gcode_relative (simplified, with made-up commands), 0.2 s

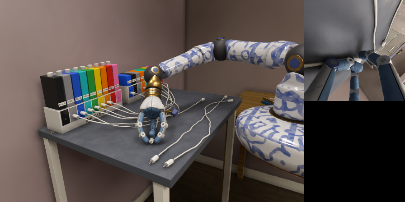R 428 287 10, -38 61 -70, -37 59 72, 16, tips 0 10 123, 16 9 147, -16 10 147. Base. Camera 37 803 352, 57 -76 -31, -81 -59 -4

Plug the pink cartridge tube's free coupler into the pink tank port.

G91 G1 X0.4 Y-0.2 Z-0.3 A0.0 B0.0 C0.0 S0.0
M100 (thumb) 0.0 4.9 -3.1
M100 (index) -5.2 -2.5 -1.7
M100 (middle) 5.2 -3.0 -1.7
